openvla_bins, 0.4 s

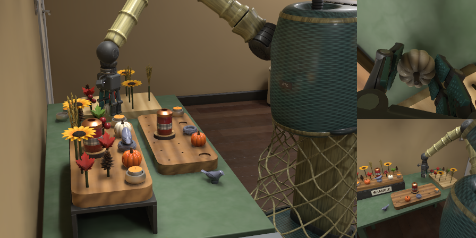R -273 -41 1946, -1 93 36, -78 -23 58, 52. Camera 746, 0 -94 -35

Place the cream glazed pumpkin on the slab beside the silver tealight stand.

204 127 122 127 105 119 105
